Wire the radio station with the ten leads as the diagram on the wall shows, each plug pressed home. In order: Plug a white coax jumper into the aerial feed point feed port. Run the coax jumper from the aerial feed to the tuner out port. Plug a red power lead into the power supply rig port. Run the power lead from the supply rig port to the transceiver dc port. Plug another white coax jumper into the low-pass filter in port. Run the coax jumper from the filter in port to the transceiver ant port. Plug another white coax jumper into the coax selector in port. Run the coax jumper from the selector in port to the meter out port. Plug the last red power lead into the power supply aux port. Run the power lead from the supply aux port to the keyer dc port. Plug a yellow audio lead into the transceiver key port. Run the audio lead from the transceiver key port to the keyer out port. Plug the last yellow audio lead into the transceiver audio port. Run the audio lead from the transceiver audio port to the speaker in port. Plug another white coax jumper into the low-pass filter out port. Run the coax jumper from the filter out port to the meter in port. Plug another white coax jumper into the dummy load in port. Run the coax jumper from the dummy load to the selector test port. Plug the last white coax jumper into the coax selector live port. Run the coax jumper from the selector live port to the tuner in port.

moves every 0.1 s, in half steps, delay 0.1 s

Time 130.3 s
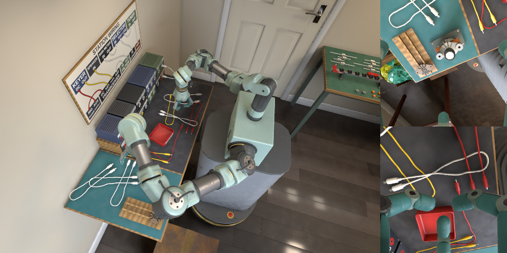C556 R505763460500600500559500420024t500480633i517510633m483510633e535722521 L462720357500600500525500597142t500582647i571459647m429459647e496683299

R502514476500398500500e484520485
R502512476500398500500e484520485
R504512477500398500500e484520482
R504512477500398500500e485520484
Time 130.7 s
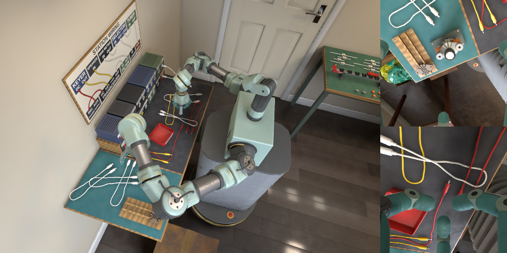C556 R505766456500600500595500468024t500480633i517510633m483510633e532725518 L462720357500600500525500597142t500582647i571459647m429459647e496684299

R504512477500398500500e485516484
R502514476500398500500e485522484
R502514476500398500500e484522480
R501512477499398501500e486520483
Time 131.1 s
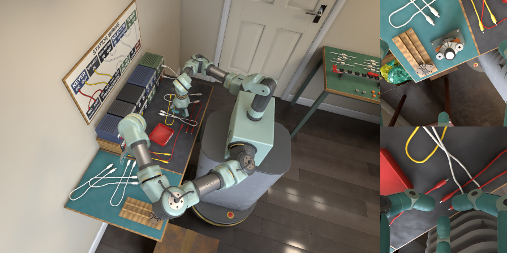C556 R505768452500600500596499527024t500480633i517510633m483510633e530727515 L462720357500600500525500597142t500582647i571459647m429459647e496684299

R502512479499398501500e487518480
R504512477500398500500e486516483
R504512477500398500500e485520478
R502512476500398500500e486518483
